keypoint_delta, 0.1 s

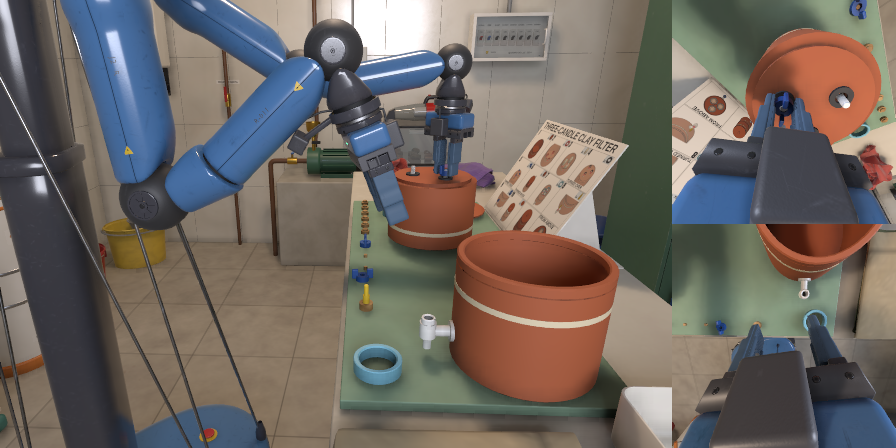R 75 195 627, 35 94 1, 13 -4 -99, 62. L 243 227 1007, 0 100 0, -67 0 75, 25. Base. Camera 1223, 0 33 94, 100 1 0

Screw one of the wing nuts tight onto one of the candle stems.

R500500500 L499502501520500503481500495 B500500500
